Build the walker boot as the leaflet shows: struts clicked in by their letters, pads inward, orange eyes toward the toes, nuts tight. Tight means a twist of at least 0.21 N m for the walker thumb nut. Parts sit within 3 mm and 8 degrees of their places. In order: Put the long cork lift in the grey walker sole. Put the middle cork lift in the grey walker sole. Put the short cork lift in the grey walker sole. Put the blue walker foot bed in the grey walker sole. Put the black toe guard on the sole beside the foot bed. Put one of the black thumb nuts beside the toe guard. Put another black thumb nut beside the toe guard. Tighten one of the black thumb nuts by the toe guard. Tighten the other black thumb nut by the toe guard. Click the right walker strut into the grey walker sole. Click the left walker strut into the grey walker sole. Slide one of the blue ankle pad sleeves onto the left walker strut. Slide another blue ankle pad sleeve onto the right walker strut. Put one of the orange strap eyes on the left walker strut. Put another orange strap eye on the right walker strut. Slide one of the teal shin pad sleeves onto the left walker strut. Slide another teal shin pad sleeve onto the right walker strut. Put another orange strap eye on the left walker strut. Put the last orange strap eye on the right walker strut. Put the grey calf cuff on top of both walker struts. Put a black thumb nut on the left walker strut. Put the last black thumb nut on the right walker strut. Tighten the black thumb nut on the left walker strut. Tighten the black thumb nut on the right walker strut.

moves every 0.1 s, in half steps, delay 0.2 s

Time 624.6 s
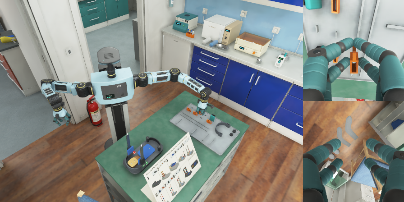C542 R337769490500600500600500502037t519473632i519527631m481527631r481473631e296732552 L596795541501600500443500418000t519506631i519493630m481488631r481514631e544737597

L379448430500464502500
L377450430500464502500
L377450430500464502500
L377448428500464504500
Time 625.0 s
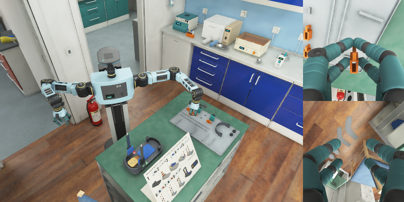C542 R337769490500600500600500502037t519473632i519527631m481527631r481473631e296732552 L580788530501600500459501409000t519506631i519493630m481488631r481514631e543736598

L377448428500464504500
L377448428500464504500
L377450430500464502500
L377448430500464502500
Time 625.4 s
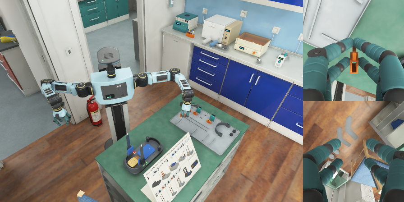C542 R337769490500600500600500502037t519473632i519527631m481527631r481473631e296732552 L558778517501600500481500402000t519506631i519493630m481488631r481514631e545736592

Re502500500 L379450430500464502500e506488418
L379448430500464502500
L379448430500464502500
L379448430500464500500
